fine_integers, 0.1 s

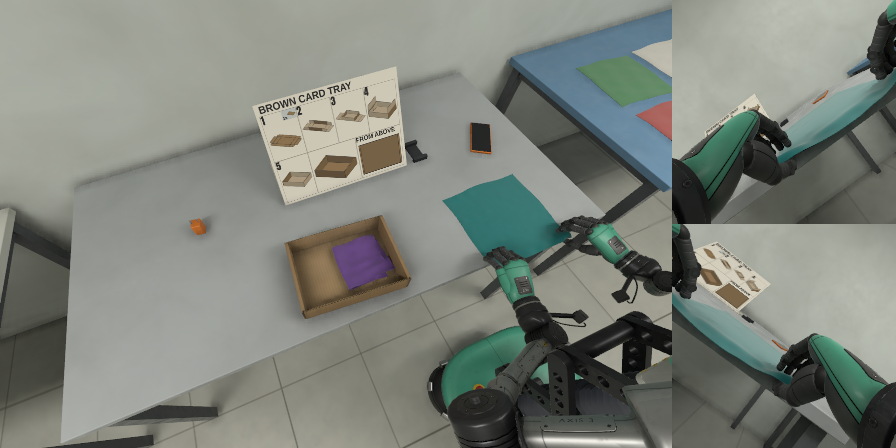R 368 -113 809, 70 12 -71, 69 13 71, 16, tips 15 31 124, 21 62 125, 4 62 125, -13 62 122, -28 64 110. L 370 102 812, 69 -17 -71, -69 16 -71, 21, tips 15 -27 124, 21 -62 125, 4 -64 125, -12 -61 122, -28 -63 110. Base. Camera 203 612 1601, 49 -16 -86, -38 -93 -4
36848,-11314,80900,16077,19372,7955,1617,1520,3085,12422,2098,6220,12510,400,6185,12511,-1257,6179,12174,-2781,6416,10956,37002,10189,81197,-15754,19864,-8260,2126,1511,-2655,12431,2050,-6166,12546,444,-6396,12522,-1223,-6101,12195,-2779,-6329,10962,0,0,0

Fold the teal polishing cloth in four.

36554,-11414,80971,16080,19371,7952,392,1520,3485,12422,2098,5820,12510,400,5885,12511,-1257,5879,12174,-2781,6116,10956,36707,10290,81267,-15761,19871,-8252,1472,1511,-3155,12431,2050,-5866,12546,444,-5896,12522,-1223,-5901,12195,-2779,-6129,10962,-2,-4,2
